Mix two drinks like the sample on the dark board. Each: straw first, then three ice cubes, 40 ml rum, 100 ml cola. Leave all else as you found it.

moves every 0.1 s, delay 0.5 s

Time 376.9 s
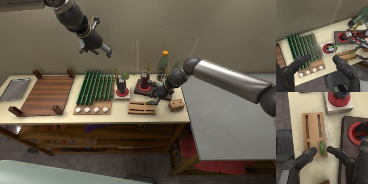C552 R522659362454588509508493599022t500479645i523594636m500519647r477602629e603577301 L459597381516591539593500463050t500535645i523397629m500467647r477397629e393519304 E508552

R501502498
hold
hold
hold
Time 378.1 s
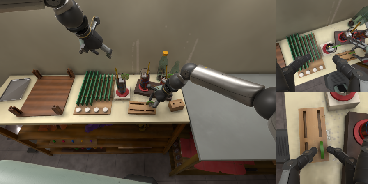C552 R521667362453588509507494600017t500482645i523599632m500516647r477602629e601580301 L459597381516591539593500463050t500535645i523397629m500467647r477397629e393519304 E508552

Rt500501500m500499500
Rt500504498i500501499m500493497r500499501
Rt500507496i500498502m500487493r500495504
Rt500510495i500494505m500483492r500494505
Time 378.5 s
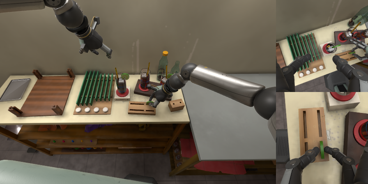C552 R521667362453588509507494600006t500487645i523601631m500511647r477602629e601580301 L459597381516591539593500463050t500535645i523397629m500467647r477397629e393519304 E508552

R500495499i500492506r500494505
R500484499t500510496i500492506r500494505
R500471500i500494504r500494505
R500460500500501500500i500493504r500493505
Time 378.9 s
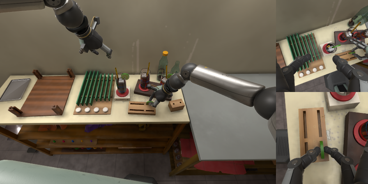C552 R521667362453588509507494600004t500489645i523601631m500510647r477602629e601580301 L459597381516591539593500463050t500535645i523397629m500467647r477397629e393519304 E508552

R499451502500503500500i500494504r500493504
R497444508500504500500i500493504r500493504e500471508
R494439515500505500500i500494504r500493504
R490441523500506500500i500496502r500493504
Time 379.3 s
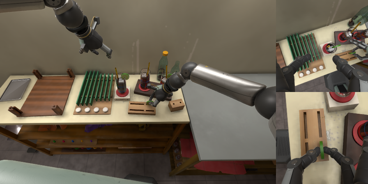C552 R521662362453588509507494600002t500489644i523593637m500509646r477595635e602577301 L459597381516591539593500463050t500535645i523397629m500467647r477397629e393519304 E508552

R487447532499508500500i500497501r500493504
R485457539499509500500
R483467545500510500500i500498501
R482480547501511499500i500497501
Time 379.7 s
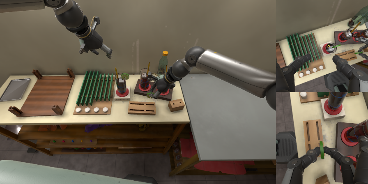C552 R520641365454588512512493599002t500489645i523585642m500509646r477587640e603566304 L459597381516591539593500463050t500535645i523397629m500467647r477397629e393519305 E508552

R483493544501511499500
R487506534501510499500
R492513523501508500500
R498518511501505500500
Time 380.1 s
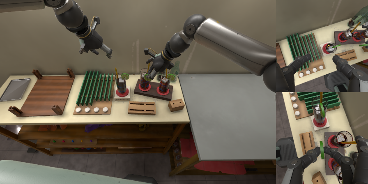C552 R514620380455588516524494597002t500489645i523581644m500509646r477580644e589555311 L459597381516591539593500463050t500535645i523397629m500467647r477397629e393519304 E508552

R501516502501503500500
R502508498
hold
hold
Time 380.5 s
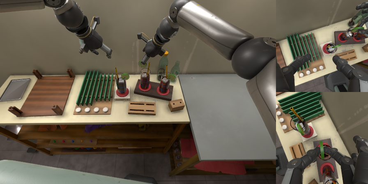C552 R507619398459589522538495592002t500490645i523578645m500509646r477579645e568552315 L459597381516591539593500463050t500535645i523397629m500467647r477397629e393519304 E508552

R500500498501500500500
hold
R502499498
hold
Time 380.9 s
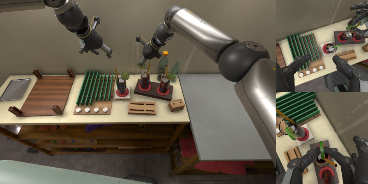C552 R507624400460588524542494591002t500490645i523578645m500509646r477579645e567555315 L460597381516591539593500463050t500535645i523397629m500467647r477397629e393519304 E508552

hold
hold
hold
hold
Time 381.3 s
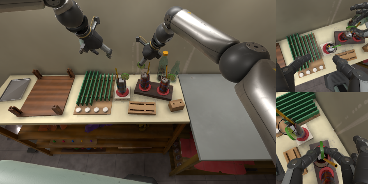C552 R507624400460588525542493591002t500490645i523578645m500509646r477579645e568555315 L459597381516591539593500463050t500535645i523397629m500467647r477397629e393519304 E508552

hold
R501499497
hold
R502499497
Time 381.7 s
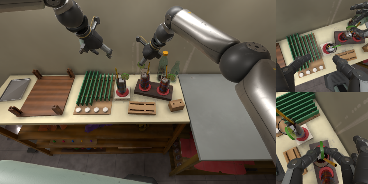C552 R507624400460588525542493591002t500490645i523578645m500509646r477579645e568555315 L459597381516591539593500463050t500535645i523397629m500467647r477397629e393519304 E508552

hold
R501499497
hold
hold
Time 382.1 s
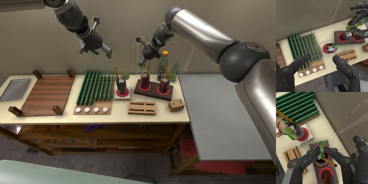C552 R507624400460588525541493591002t500490645i523578645m500509646r477579645e568555315 L459597381516591539593500463050t500535645i523397629m500467647r477397629e393519304 E508552

hold
R501501496
R501502495
R501503496
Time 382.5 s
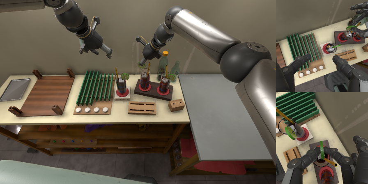C552 R507624400460588525542493591002t500490645i523578645m500509646r477579645e568555315 L459597381516591539593500463050t500535645i523397629m500467647r477397629e393519304 E508552

R501504497
R502504498
R501503498
R501502497
